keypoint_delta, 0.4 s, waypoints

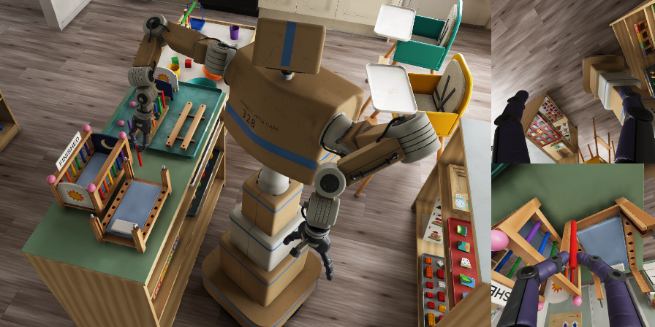R -382 1237 1132, -24 94 -24, 74 2 -68, 7, tips 0 -12 146, 0 11 146. L 204 1024 547, 0 100 0, -72 0 69, 126, tips 0 75 146, 0 -74 147. Base. Camera 1439, 3 76 65, 100 -4 0

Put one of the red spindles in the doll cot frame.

R479503352508500495498499504t500508497i500488495 L501500500499500499499501499 B500500500
